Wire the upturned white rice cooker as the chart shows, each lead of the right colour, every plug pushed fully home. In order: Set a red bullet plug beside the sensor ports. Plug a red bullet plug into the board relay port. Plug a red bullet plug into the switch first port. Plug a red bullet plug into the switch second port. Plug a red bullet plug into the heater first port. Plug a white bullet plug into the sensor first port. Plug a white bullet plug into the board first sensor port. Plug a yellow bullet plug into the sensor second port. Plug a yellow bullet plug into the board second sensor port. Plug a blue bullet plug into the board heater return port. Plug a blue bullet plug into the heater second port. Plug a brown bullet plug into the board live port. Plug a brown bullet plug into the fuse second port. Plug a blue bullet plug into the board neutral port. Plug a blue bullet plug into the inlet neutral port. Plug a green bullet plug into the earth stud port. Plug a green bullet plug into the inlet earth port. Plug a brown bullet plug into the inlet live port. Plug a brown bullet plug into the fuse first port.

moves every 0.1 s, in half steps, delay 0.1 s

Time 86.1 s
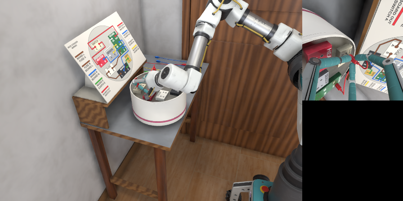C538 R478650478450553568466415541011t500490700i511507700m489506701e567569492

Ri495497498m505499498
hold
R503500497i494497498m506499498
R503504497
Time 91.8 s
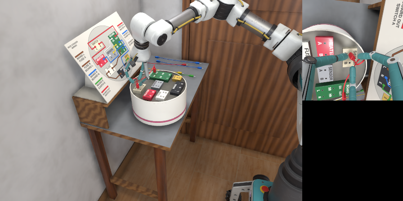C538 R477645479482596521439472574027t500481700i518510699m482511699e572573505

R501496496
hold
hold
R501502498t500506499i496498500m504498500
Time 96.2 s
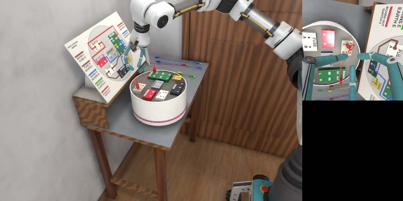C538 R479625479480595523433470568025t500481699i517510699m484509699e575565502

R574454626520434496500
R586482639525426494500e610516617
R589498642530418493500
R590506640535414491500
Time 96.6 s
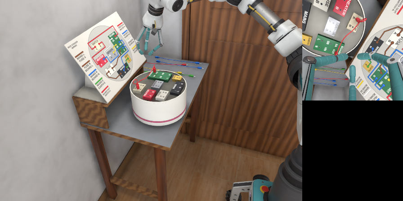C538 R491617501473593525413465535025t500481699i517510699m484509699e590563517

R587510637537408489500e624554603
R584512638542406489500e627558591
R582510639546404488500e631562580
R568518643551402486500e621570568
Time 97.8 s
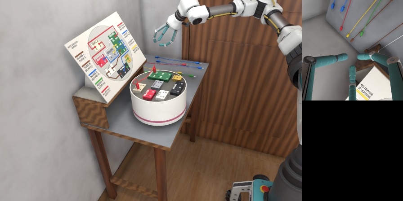C538 R502639571446576535480529406025t500481699i517510699m484509699e634591547

R451590627571424484500t500489500i510506500m490506500e478532503
R451592627569430483500t500490500e466542501
R455596628566436484500
R455600626564442486500
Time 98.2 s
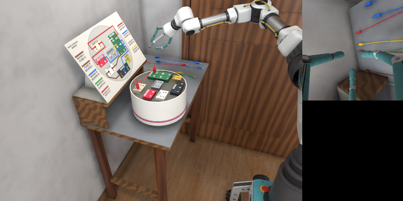C538 R493654592438569538523562425047t500470699i526515699m475515700e632597548

R453604619559448486500
R452604598553456488500e413564483
R453602571543464491500
R463590542532476494500
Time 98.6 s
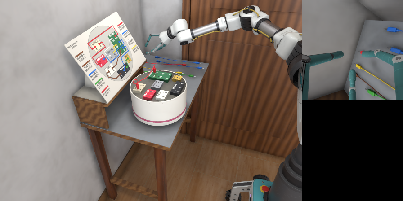C538 R486669610433563539546577455048t500469699i527516699m474515700e621605547

R476574521
R485552508
R494528500504498501500
hold
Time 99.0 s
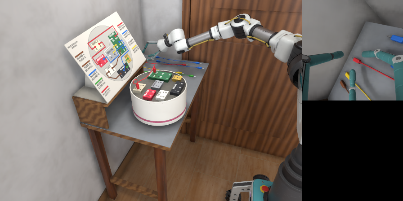C538 R481683616430560540552580471048t500469699i527516699m474515700e612613545

hold
hold
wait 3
R505498491
hold
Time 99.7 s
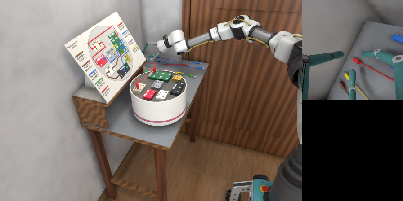C538 R480684616430559540552581472048t500469699i527516699m474515700e611615544

hold
hold
hold
R497502495t500506500i496497500m505497500
R489508496t500511500i491495500m510494500
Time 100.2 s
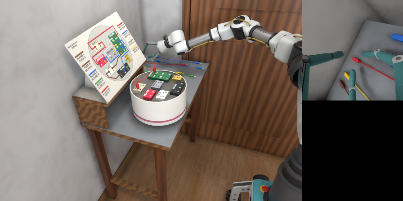C538 R480685616430559540552581472048t500470699i527515699m474515700e611615544

R477520494t500511500i490494500
R468528494498500499500t500503499i497498499m504498499e441528474
R473530493t500507498i491495498m509495497e446532473
R482528496t500502500i497498500m502499500e455530476
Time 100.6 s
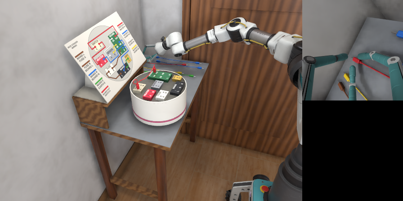C538 R476688616430559539552581472026t500480699i518510699m484509699e606617542

R493522496t500502500i498499500m502499500e468522483
R499516496t500498502i502501502m498501502e475516485
R502510494t500503501i498499501m502499501
R503506492m503498501
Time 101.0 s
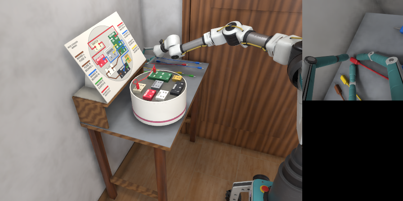C538 R474693617430560539552580471021t500483700i515508699m486508699e601620540

Rt500506500i496498500m504498500
Rt500501500i499500500m501499500
Rt500504498i494497498m506497498
Rt500507496i489494495m511494495
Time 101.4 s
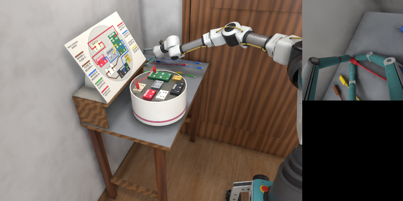C538 R474694617430560539552580471013t500488700i512507700m489506700e600621539

Rt500509496i486493494m514493494
Ri487494495
R507492492t500504499
R508488490
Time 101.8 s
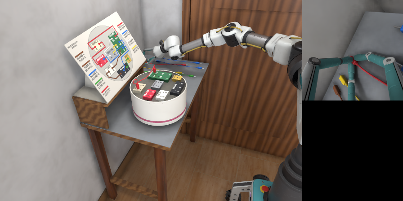C538 R474694617430560539552580471005t500494696i510504698m490502698e600621539

R510472489
R511454487
R513434485m513497495
R515426488
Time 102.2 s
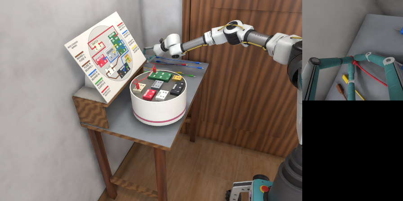C538 R475689616430559539552580471005t500494697i510504698m490502698e602620540

R512442489
hold
R504488493
Ri487496495
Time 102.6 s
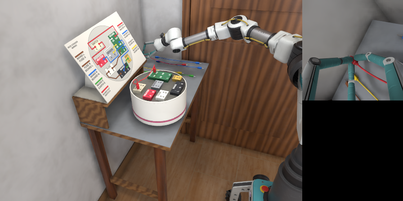C538 R476681615430559539552580471005t500494697i510504698m490502698e607614543

hold
hold
R511490487491510503500t500507498i482493493m519494493
R520482479478522508500t500508497i481492492m520494492
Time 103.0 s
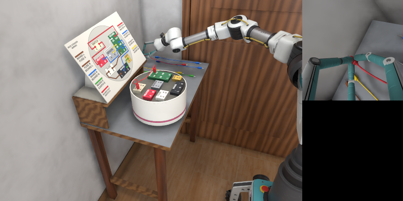C538 R476681616430560539552580471005t500494697i510504698m490502698e607614543

R530472466461538516500
R542464457446554522500i480492492m520494492
R554458446438564528500
R565450439435568529500m521494492
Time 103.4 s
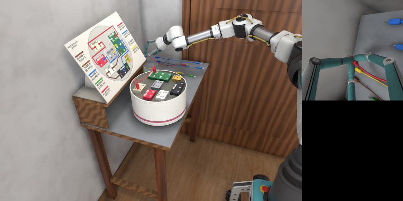C538 R480678612433562541539576448004t500496696i510504698m490502698e613614545

R578440431435570529500
R587432424437572530500e583484517
R601422414437574530500
R612416407439574530500
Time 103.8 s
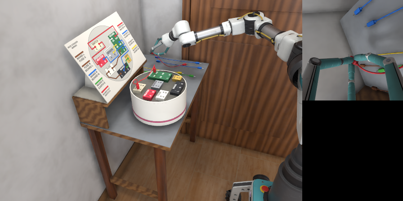C538 R494668601439567543494550414004t500496696i510504698m491502698e628612549

R613408407440576533500i480493492
R608404412443576531500
R595404412443578531500t500506498m521495492
R586410409445578532500i479493492
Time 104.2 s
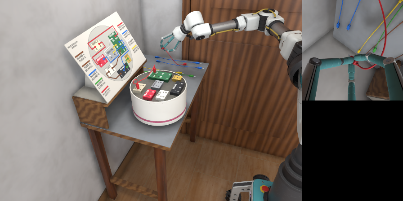C538 R513654586445570545449515415004t500496696i510504698m491502698e644610550

R573416402447580533500
R562424396447580533500t500508497i481491492m520492492e503478499
R549432392449582531500e485472499
R538438386451582532500
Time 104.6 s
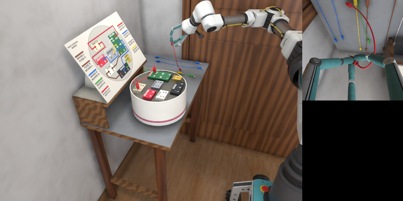C538 R525643573451574546421484441003t500496696i510504698m491502698e649608550

R527446376453584533500
R517454367455584533500i480491492
R505466354459586535500i479492492
R493480346461586535500
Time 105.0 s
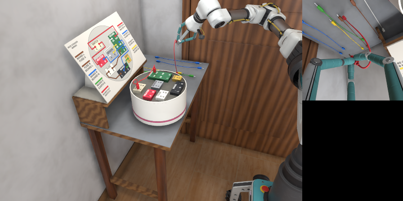C538 R531633550459578548411455497000t500500695i508500697m491500698e642603550

R479488343463588536500i483496494e375464477
R468492346463588536500t500503499i485497495m517494493e373440464
R457496353465588535500t500490505i501507503m500505502e376410448
R445500361469588536500i501508503
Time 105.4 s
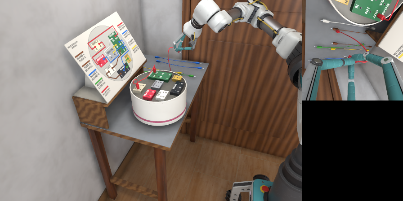C538 R528632525467581549433443548000t500500695i508499697m492501698e622596546

R427500372473580531500i500506502
R413502382478566528500i500501500m500501500
R406500390485544518500
R412500399
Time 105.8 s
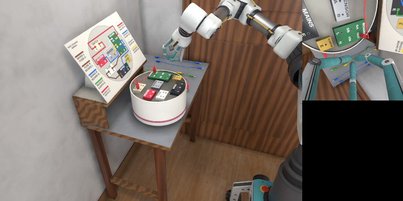C538 R516633504475583550472444578007t500490700i508505700m492505700e599585535

R425502409
R438508422
R452532435
R463554445499500502500
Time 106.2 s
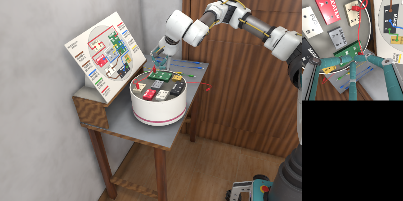C538 R504634491476583550478445581007t500490700i508505700m492505700e582584522

R475568456e491434459
R482562465e499430464
R492536478
R499518489
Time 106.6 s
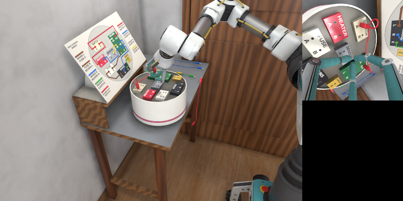C538 R498644482476583551478445580007t500490700i508505700m492505700e577578514

hold
hold
hold
hold
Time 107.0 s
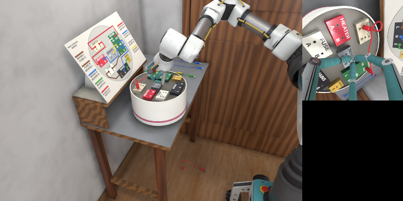C538 R498646482476583550479445581007t500490700i508505700m492505700e577577513

hold
hold
R500498500
hold
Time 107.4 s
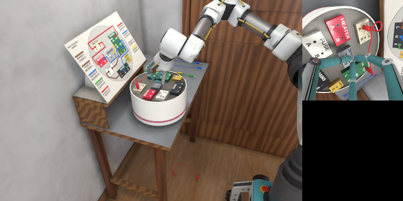C538 R498646482476583550478445581007t500490700i508505700m492505700e577577514

hold
hold
hold
hold
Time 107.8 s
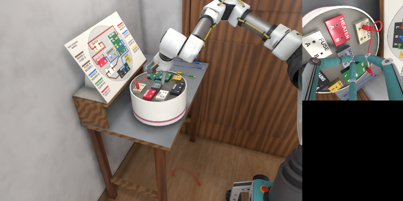C538 R498646482476583550478445581007t500490700i508505700m492505700e577577514

hold
hold
hold
hold
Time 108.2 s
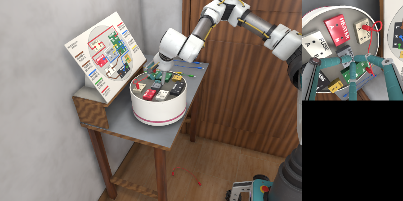C538 R498646482476583550478445581007t500490700i508505700m492505700e577577514

R502470494t500498500i502501500m498501500
R509442492
R540416501e541446510
R575412517496500499500e573432529
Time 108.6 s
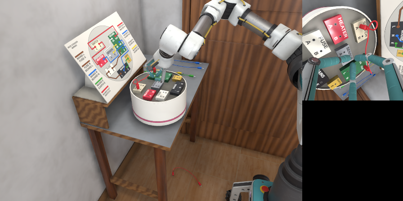C538 R498641482476583550478445581011t500488700i510506700m490506700e578576513

R612430542489502496500e605450565
R633456562479502493500e625486593
R641482577472502489500e639518608
R638496585467504487500e649540609
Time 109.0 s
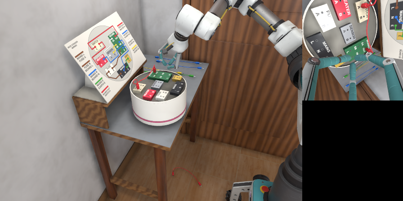C538 R516631488477587544478451585011t500488700i510506700m490506700e593567522

R637500588461504485500e654556600
R637506588457506483500e656570588
R640514585456504481500e658582576
R644526580456504481500e660592562
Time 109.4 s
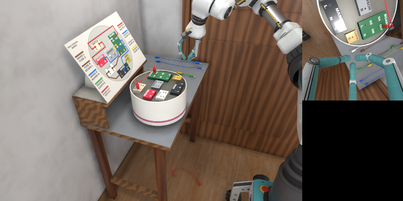C538 R540632502485596524477473593011t500488700i510506700m490506700e618575539

R644542567456504481500e655600548
R641558556458504482500e647604533
R635580539462504481500e637604519
R627600530466504482500
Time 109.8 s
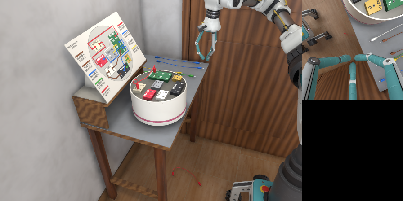C538 R564640512494600499477500597011t500488700i510506700m490506700e645590548

R611618522472504484500
R593630519477502488500
R568644512
R547656505
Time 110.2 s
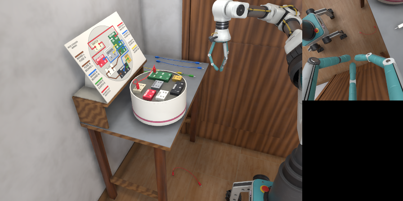C538 R582659515502598482480518596011t500488700i510506700m490506700e665607548

R528662499
R516664495
R511664493
R510664491t500497500i502501500m498501500
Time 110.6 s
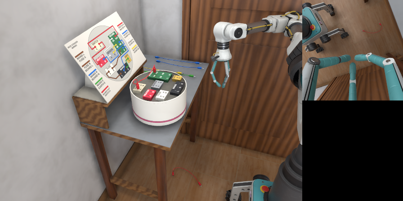C538 R587687515504598481480520596011t500488700i510506700m490506700e674614546

R510664489t500492500i507504500m493504500
R511664487t500487500i511506500m488506500
R507664485t500485500i514508500m486508500
R501662484
